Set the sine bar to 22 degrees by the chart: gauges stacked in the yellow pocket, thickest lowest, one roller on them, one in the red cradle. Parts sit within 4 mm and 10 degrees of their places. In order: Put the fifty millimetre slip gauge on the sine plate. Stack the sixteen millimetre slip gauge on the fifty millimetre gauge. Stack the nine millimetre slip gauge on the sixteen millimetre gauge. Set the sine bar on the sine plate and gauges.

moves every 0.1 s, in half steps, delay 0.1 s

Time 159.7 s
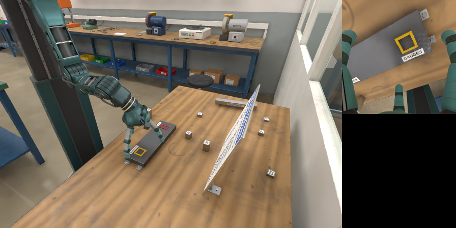C532 R468619386504600496400504493148t500416653i573542653m427542653e400568431

hold
R501500507497498500500t500506500i495497500m505497500
R501498520496494498500t500512500i490494500m510494500
R503496544489488496500i490494500m510494500
R505492569483480496500t500509500i491495500m509495500
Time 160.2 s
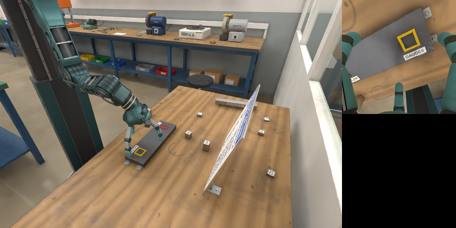C532 R468618388505600494401505490135t500424653i566538653m434538653e399568433

R507492586479474494500t500506500i491495500m509495500
R504490593476472494500t500505500i491495500m509495500
R500492594477472491500t500505500i491495500m509495500
R495490590477470491500t500507500i491495500m509495500
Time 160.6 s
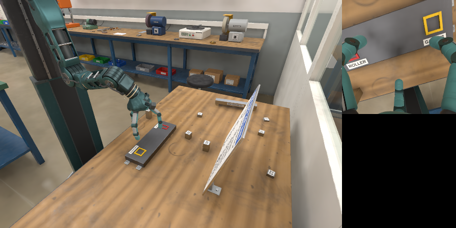C532 R470616405512597480404506472113t500433653i555532653m445532653e392572443

R488492586478470490500t500508500i490495500m509495500
R484492581478470490500t500508500i490494500m510494500
R479492578478472487500t500508500i490494500m510494500
R475492573478472487500t500508500i490494500m510494500
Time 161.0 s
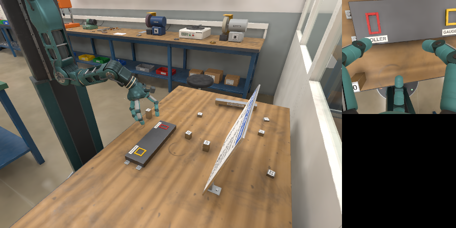C532 R468615422524592468413505451091t500442653i544526653m456526653e379573451

R471492568480470485500t500508500i496497500m504497500
R469494565480470485500t500508500i496498500m504498500
R466494559480470485500t500511500
R465494555482470484500t500504499i491495498m509495498
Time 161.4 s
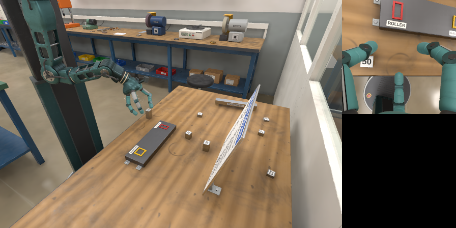C532 R463613436540583461425505433074t500451653i537522653m462522653e363572454

R464492554483470483500t500515497i478487493m522487493
R463492552483470483500t500502500i499499500m501499500
R465494545484472484500i506504501m494504501
R468494540486476486500t500496501m488507503
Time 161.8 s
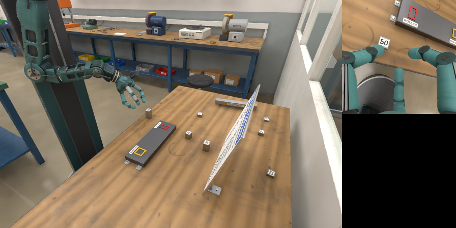C532 R456611447558572461442502419049t500462652i526515650m474515650e349569450

R475496529490482488500
R483498520494486492500
R491500511496492495500
hold
